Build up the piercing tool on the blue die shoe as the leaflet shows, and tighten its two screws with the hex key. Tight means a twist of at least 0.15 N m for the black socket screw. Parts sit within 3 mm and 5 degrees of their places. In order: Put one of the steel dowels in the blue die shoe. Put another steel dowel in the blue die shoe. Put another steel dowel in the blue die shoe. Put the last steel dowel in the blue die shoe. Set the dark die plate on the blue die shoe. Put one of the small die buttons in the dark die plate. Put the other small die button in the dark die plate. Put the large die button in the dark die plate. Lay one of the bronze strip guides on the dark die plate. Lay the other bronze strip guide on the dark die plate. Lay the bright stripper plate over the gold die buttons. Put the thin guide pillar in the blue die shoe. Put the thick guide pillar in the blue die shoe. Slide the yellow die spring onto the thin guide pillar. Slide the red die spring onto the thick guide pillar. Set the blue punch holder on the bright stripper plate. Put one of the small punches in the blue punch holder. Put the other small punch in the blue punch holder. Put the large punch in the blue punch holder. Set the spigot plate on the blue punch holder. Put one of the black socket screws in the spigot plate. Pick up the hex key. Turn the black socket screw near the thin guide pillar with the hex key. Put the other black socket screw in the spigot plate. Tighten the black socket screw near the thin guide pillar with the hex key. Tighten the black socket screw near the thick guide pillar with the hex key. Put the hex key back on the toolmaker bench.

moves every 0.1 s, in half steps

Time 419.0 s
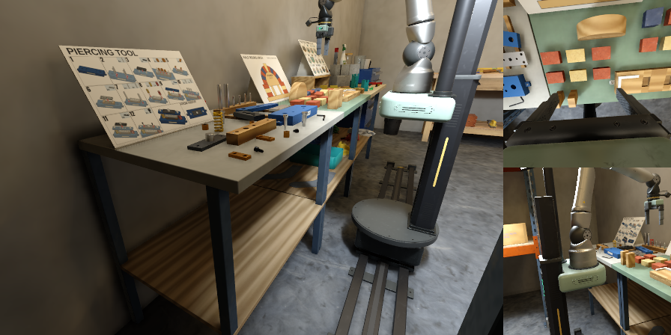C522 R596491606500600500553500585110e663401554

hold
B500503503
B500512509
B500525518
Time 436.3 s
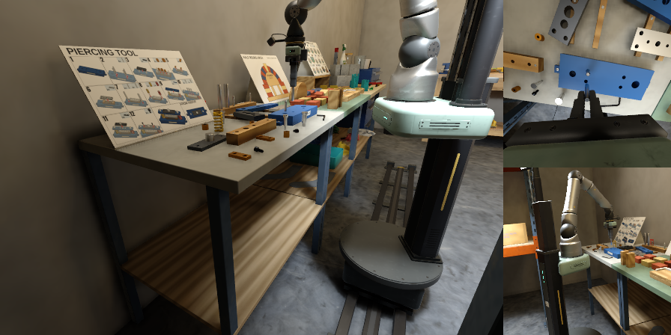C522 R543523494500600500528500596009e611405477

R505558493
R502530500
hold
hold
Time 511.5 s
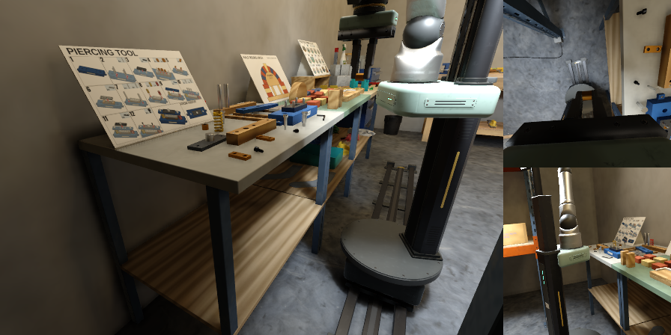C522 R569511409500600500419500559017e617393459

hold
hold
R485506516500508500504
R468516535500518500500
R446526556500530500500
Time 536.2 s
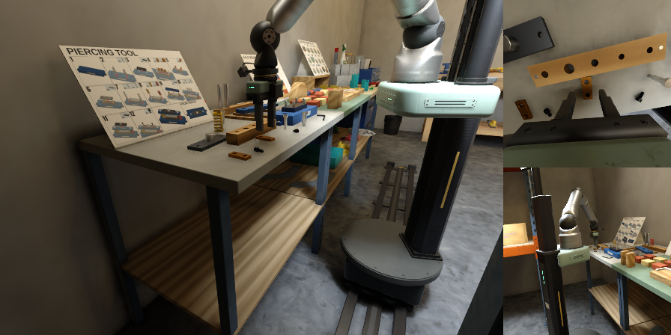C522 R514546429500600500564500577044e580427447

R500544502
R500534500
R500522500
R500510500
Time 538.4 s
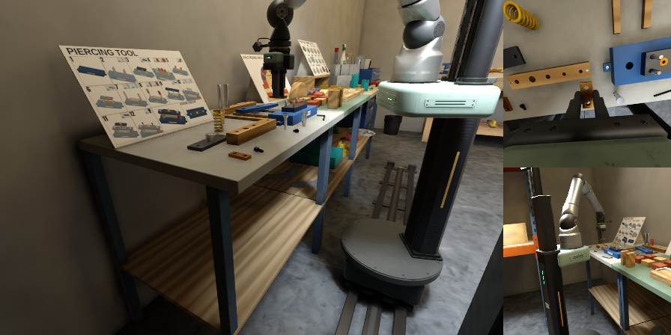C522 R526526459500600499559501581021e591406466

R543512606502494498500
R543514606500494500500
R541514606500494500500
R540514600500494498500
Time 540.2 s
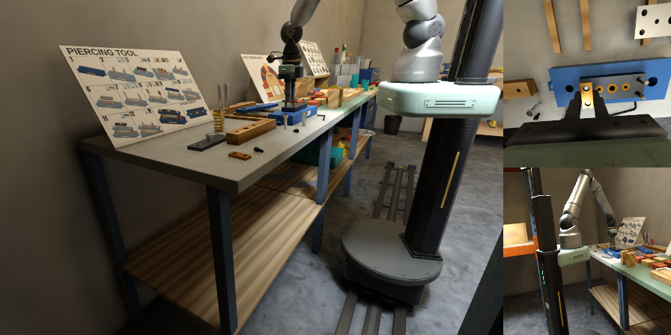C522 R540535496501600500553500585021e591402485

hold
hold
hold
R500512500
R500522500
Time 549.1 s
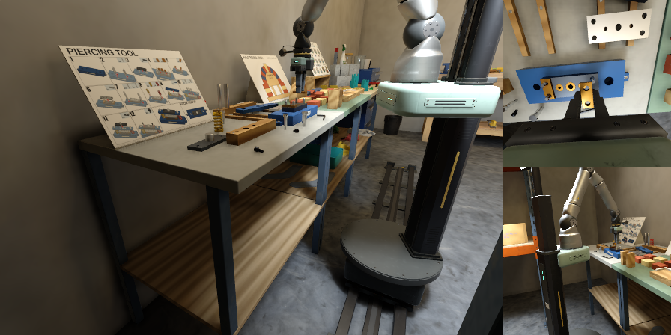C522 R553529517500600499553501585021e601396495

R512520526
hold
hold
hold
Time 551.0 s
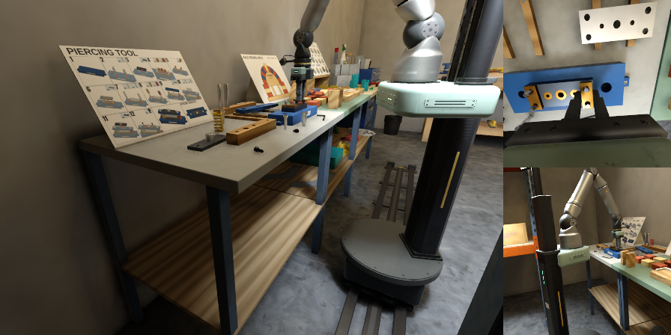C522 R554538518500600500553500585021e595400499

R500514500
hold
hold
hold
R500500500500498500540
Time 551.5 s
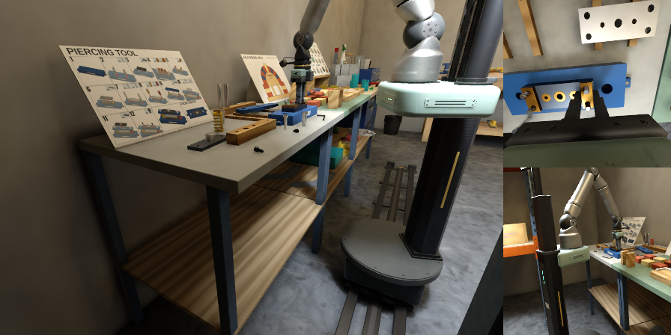C522 R554539518500600500553500585021e594401499

R500500500500498498540
R500500500500500500535
hold
hold
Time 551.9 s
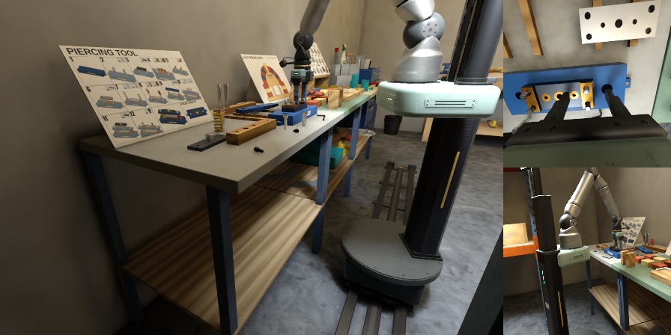C522 R554539518500600500552500585068e594401499

hold
R500488500
R500468502500498500500
R494460511500484500500
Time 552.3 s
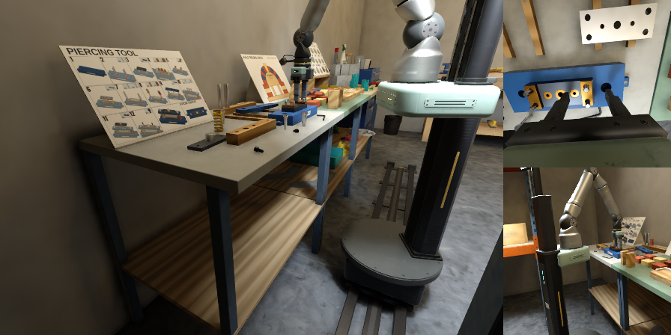C522 R554537518500600500552500585068e596399499

R486464526500462500500
R482476536500450498500
R480486537500446500500
R480496535500444500500
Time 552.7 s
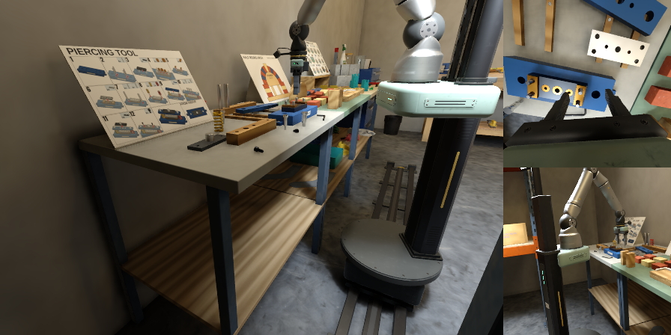C522 R550530525500600500520500598068e599398504

R480498537500444500500
R478498537500444500500
R480498537500444500500
R480496537500444500500
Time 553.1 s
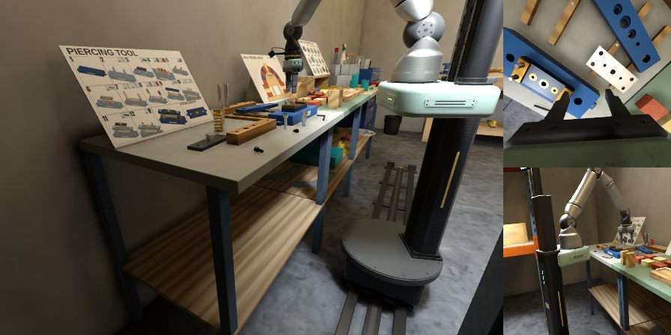C522 R546529534500600500476500597068e598401511

R480496535500446500500
R480500535502446502500
R480502537502446502500
R480510537500446500500
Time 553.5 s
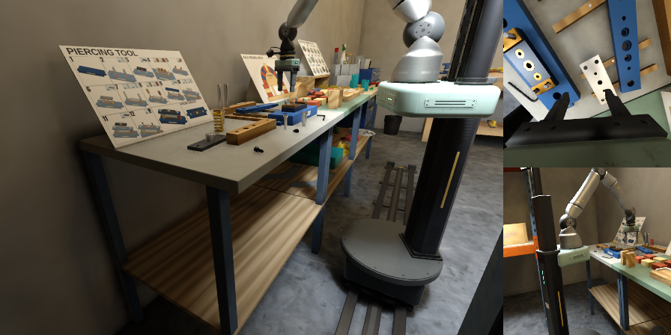C522 R541529542500600500438500578068e598404519

R480522537500444500500
R483534530500454500500
R489542516500474500500
R495536507500488500500
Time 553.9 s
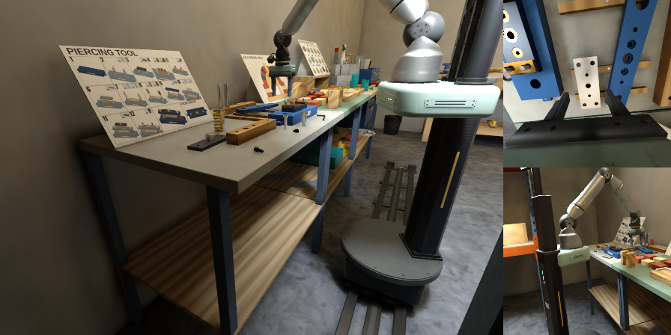C522 R537536548500600500416501554068e594410527

hold
R500502500
hold
hold
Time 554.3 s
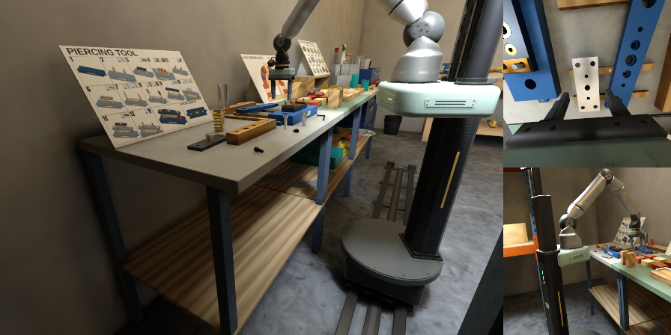C522 R537538548500600500415500552068e593412528

hold
hold
hold
R500516502
R500532502
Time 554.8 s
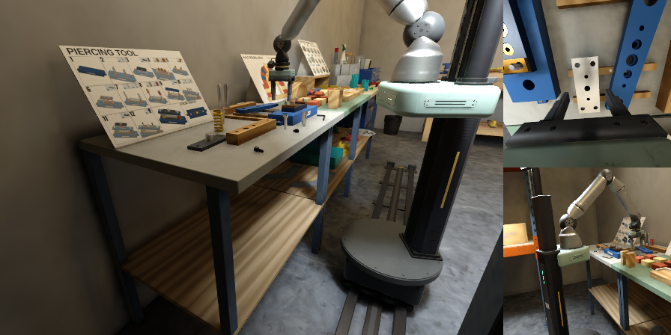C522 R537541548500600500415500552068e593412528

R500542502
R500542500
R500534500
R500522500
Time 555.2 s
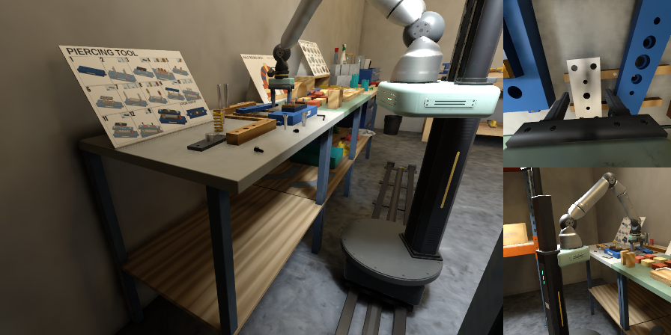C522 R537549548500600500415500553068e589417530

R502510500
hold
R500500500
hold
R500500500500500500460
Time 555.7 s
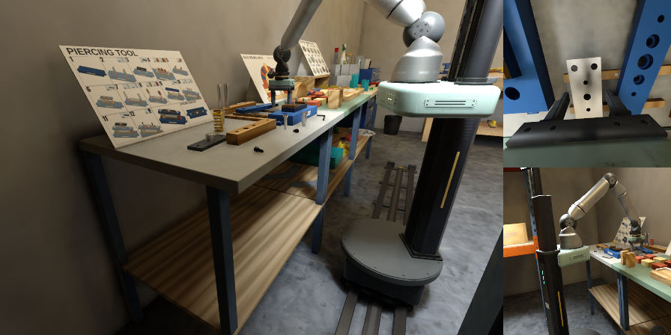C522 R537549548500600500415500553068e588418530

R500500500500500500460
R500500500500500500460
R500500500500500500490
R500500500500500500490
R500500500500500500490
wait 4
R500480500
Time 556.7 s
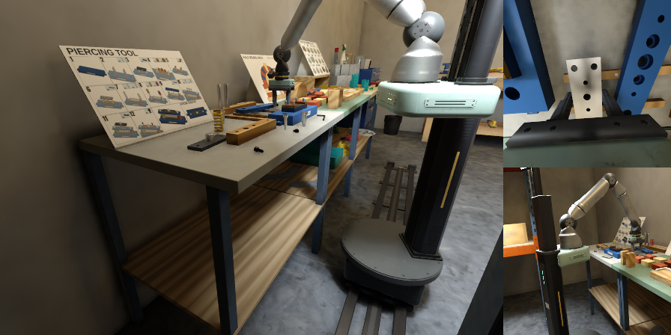C522 R537549548500600500415501553054e588418530

R501458496
R503430480
R509416459
R515426434
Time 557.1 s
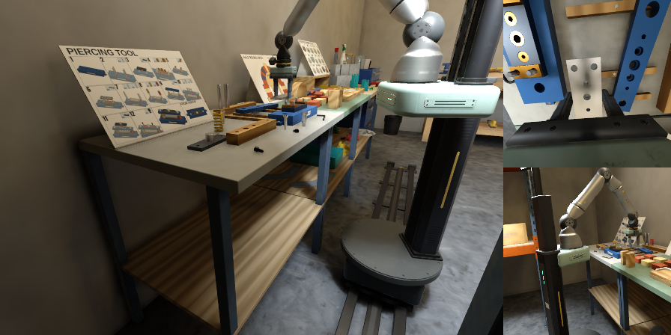C522 R539534542500600500415500553054e595409525

R521446412
R522466402
R525480399
R525490399
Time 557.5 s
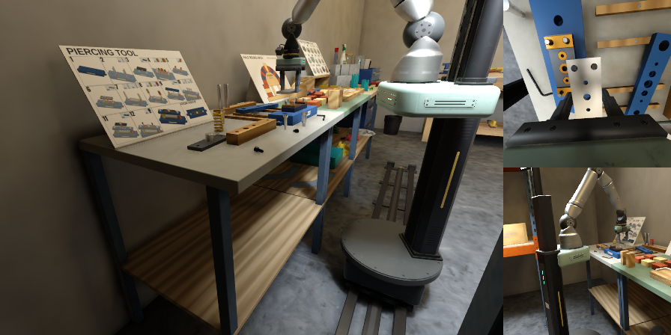C522 R543528523500600500415500553054e600400513

R522498406
R515510432
R508518461
R505512485
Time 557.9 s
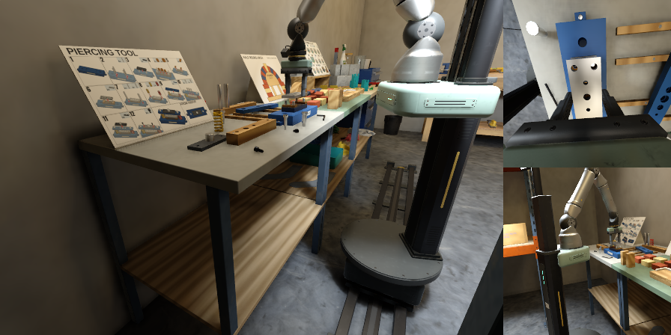C522 R547531508500600500415500553054e600399506

hold
hold
hold
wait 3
R500506500
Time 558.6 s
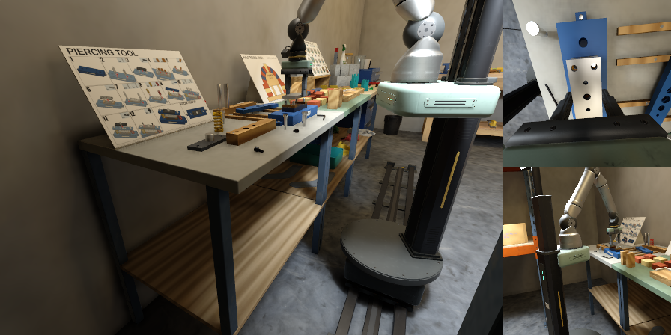C522 R547531507500600500415500553054e600399506

R500516500
R498516500
R500510500
hold
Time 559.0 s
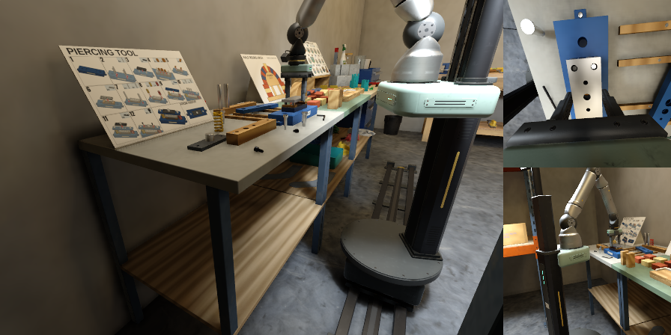C522 R547535507500600500415500552054e597401506

hold
hold
R500508500
R500516500
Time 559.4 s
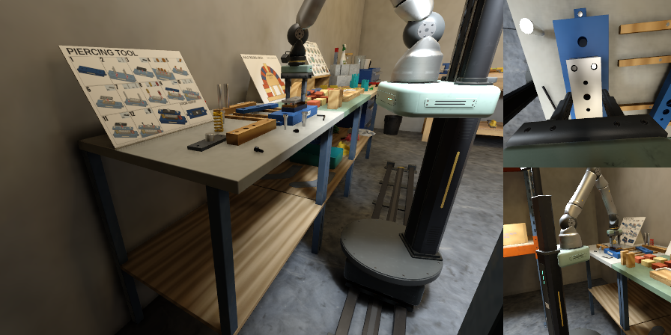C522 R547536507500600500415500553054e596401506

R500510500
hold
hold
R500502500500500502521
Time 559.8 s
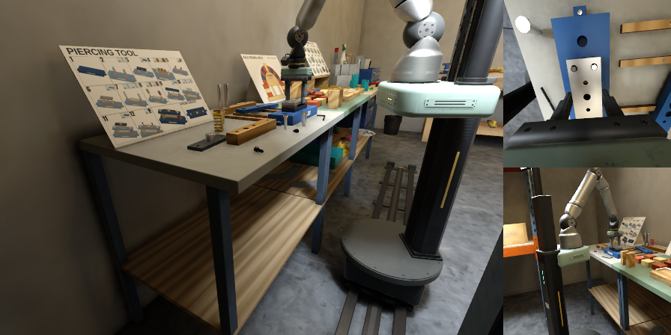C522 R547537507500600500415500553054e595402506

hold
R500502500500500500500
hold
R500488500
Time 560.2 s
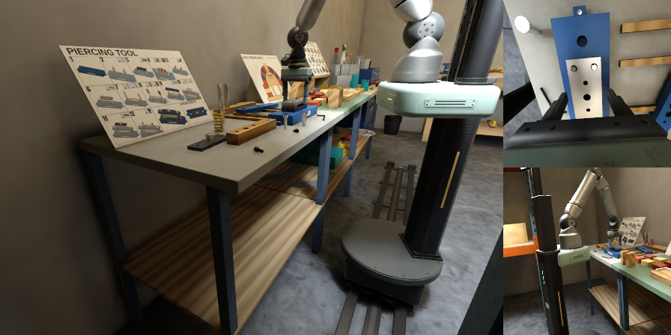C522 R547537507500600500415500553075e595402506

R500466500
R483444505500504502500
R449432516497508504500
R417440527497514504500e497502504
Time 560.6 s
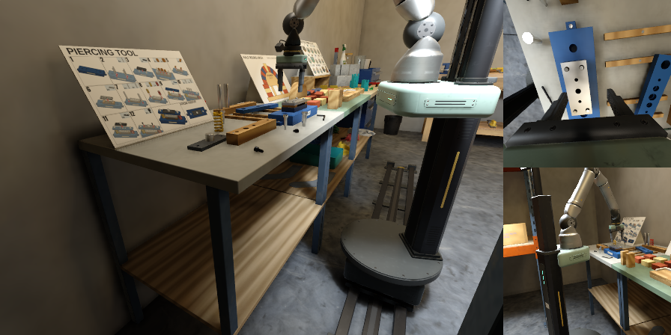C522 R539525510498600499417499556075e601398506

R397458536497518504500e470520509
R387474536495520505500e454536519
R386484540495520507500
R386488540495520507500
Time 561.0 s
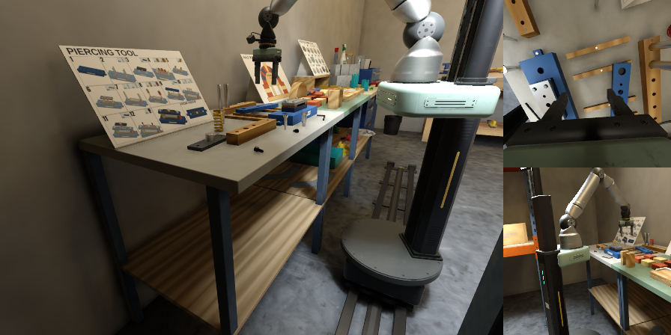C522 R514519518494600496427498568075e592405510

R384488540495520505500
R382488539495520505500
R384486540495520507500
R386486538495520507500
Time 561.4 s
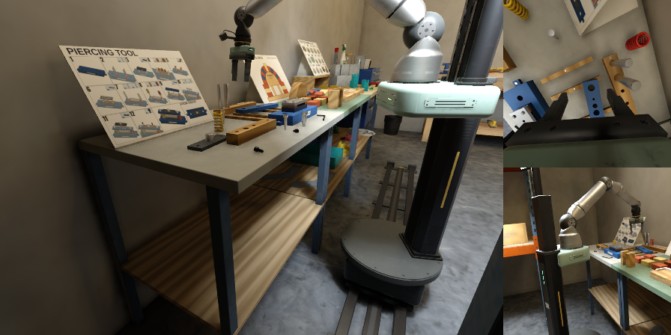C522 R488516527489599493439499579075e578420514

R393488535495518505500
R404492531495516505500
R423492526497514506500
R446494518497510504500
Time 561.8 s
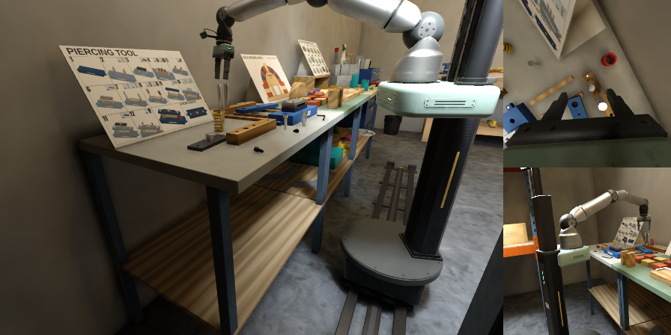C522 R469514533486599491448500585075e566441516

R475498506
R493500503
hold
hold
hold
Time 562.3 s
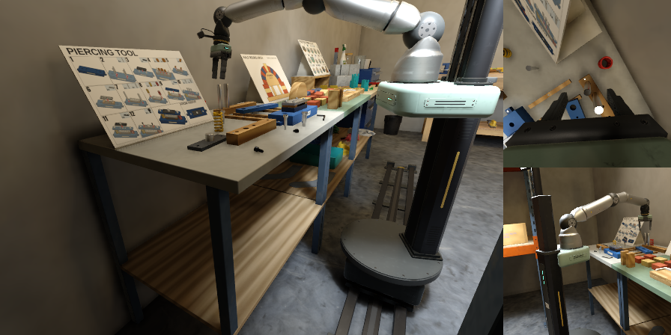C522 R468514534485598491449500586075e563446517

hold
hold
R498516500500500500465
R500532500
R500542500
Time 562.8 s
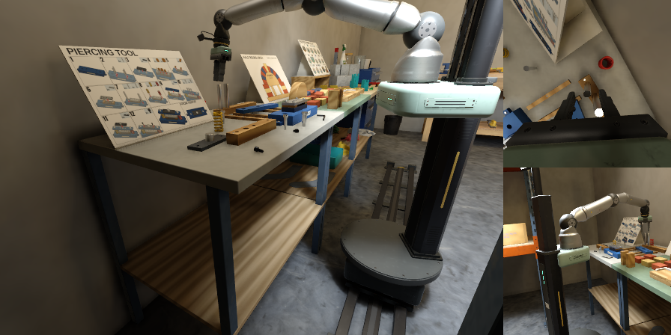C522 R467517534485598491449500586040e563447517

R500542500
R500536500
R500524500
R500510500
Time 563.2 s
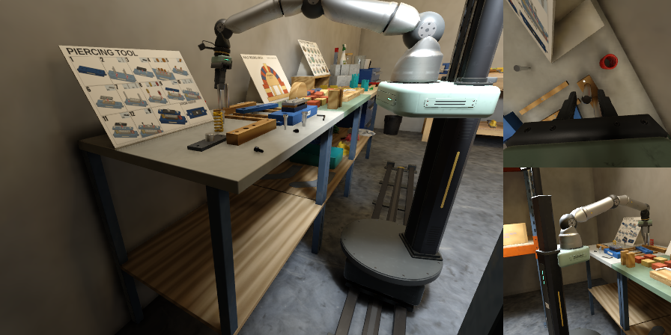C522 R468525534485598491449500586040e562450517

hold
hold
hold
R500500500500500500460
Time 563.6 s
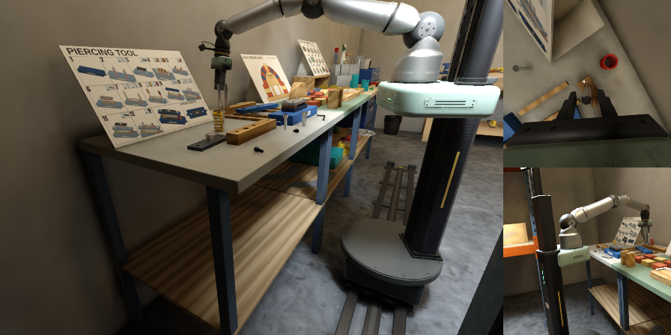C522 R467525534485598491449500586039e562450517

hold
hold
hold
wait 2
R500478500
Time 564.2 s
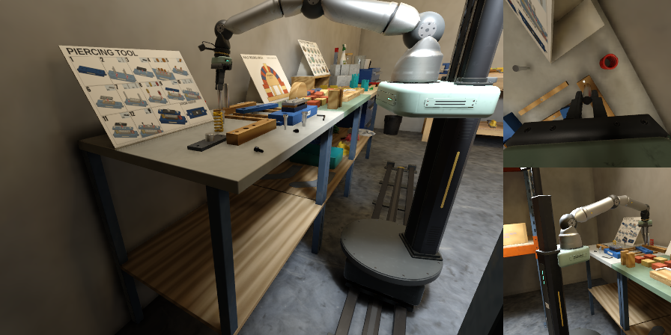C522 R468525534485599491449500586017e562450517

R502458498
R509444493
R521448485
R544462467
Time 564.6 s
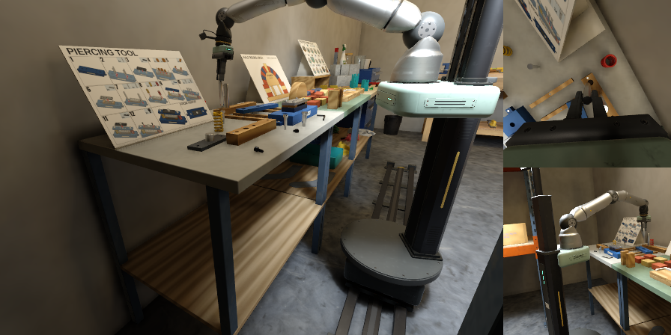C522 R471514531485598491449500586017e565442516

R567484450
R583492441
R589492438
R594492434
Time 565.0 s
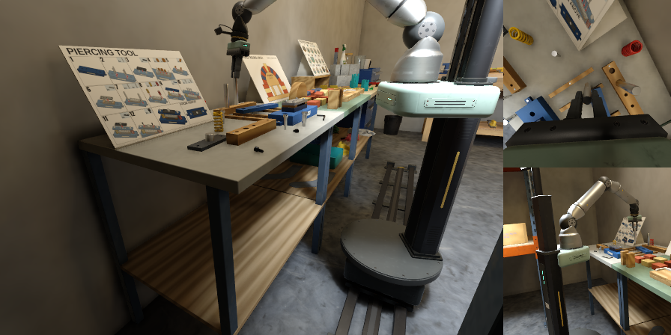C522 R489512518484598491449500586017e578419512

R594494432
R594494434
R592494436
R592494434
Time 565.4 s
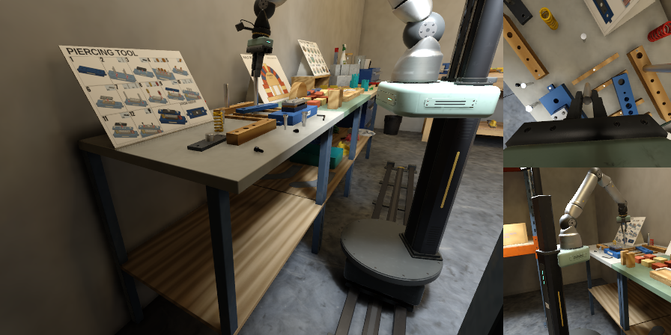C522 R510511503485598491449500586017e592404505

R592494434
R592498436
R587504437
R569512451
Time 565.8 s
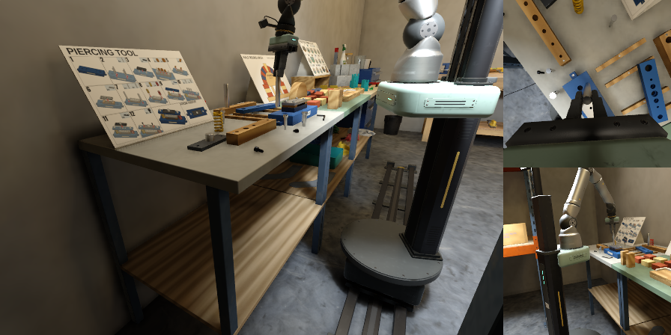C522 R530512489485598491449500586017e605394497

R544522469
R521520485
hold
hold
hold
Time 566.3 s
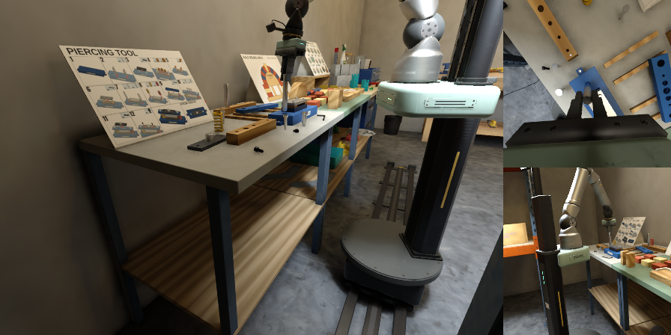C522 R534515486485598491449500586017e607393496

hold
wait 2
R500508500
R500516500
R500516500
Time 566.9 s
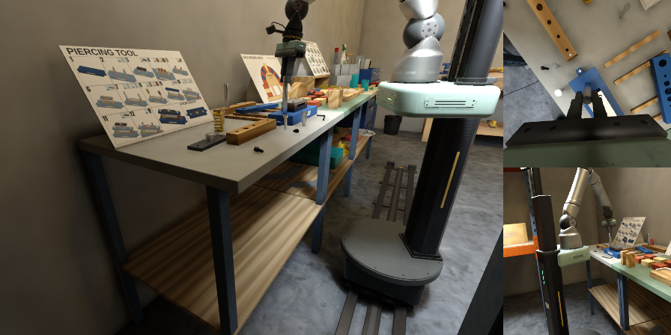C522 R534517486485598491449500586017e605394496

R500510500
R500506498
hold
hold
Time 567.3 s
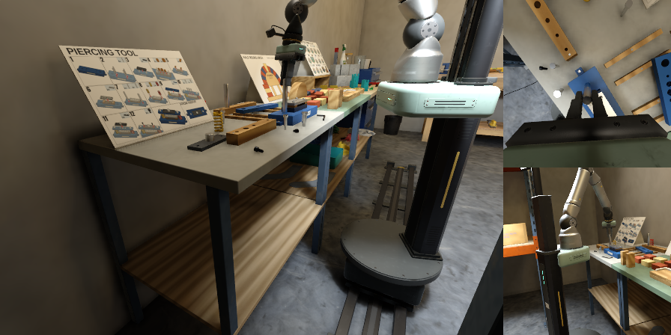C522 R534519486485599491449500586017e604395496

R500498500
hold
hold
R500514500
R500528500
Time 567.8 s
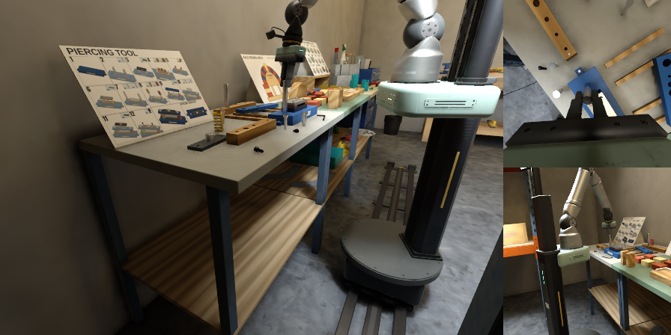C522 R534521486485599491449500586017e603395496

R500528500
R500520500
R500510500
hold
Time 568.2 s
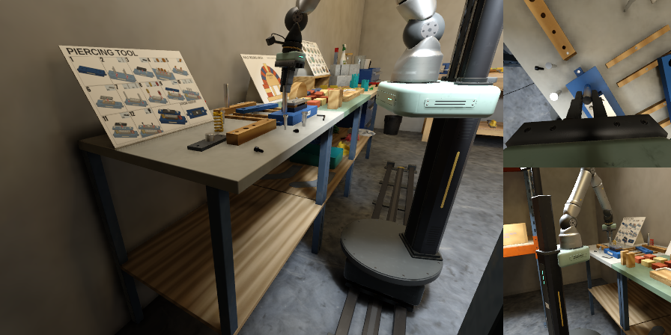C522 R534525486485598491449500586017e600397497

hold
R500502500500500500528
hold
R500502500
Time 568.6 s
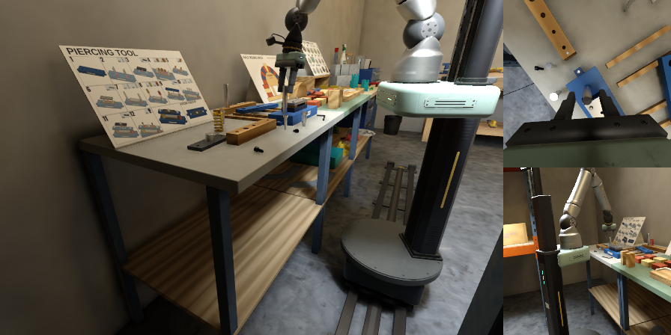C522 R534525486485598491449500586045e600397497

hold
R500490500
R500470500
R495452505
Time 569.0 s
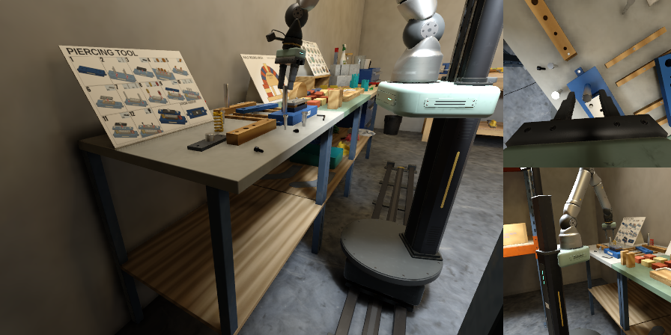C522 R534521486485598491449500586045e602396496

R486444514
R466452533503500496500
R442472557503502494500
R425492575503504494500
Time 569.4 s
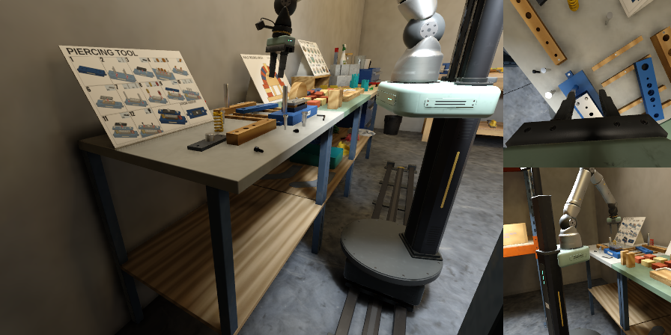C522 R526512494487599492449500586045e603396498

R422500578503502494500
R422502578503502494500
R422504578503504494500
R422504578503502494500
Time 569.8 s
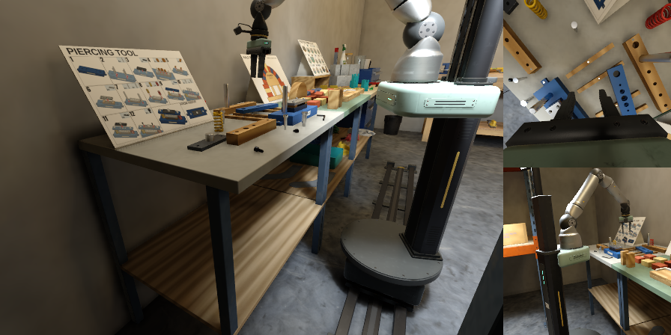C522 R507513514492600495452501587045e590406505

R423504576505502495500
R420504578505502495500
R420504578503502496500
R425504575503504496500
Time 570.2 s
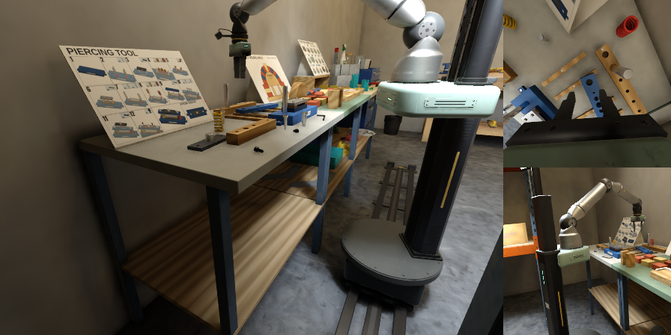C522 R489513531497600497453501588045e576422512

R429502571505504497500
R435502562505502497500
R449502548
R465502531502500498500
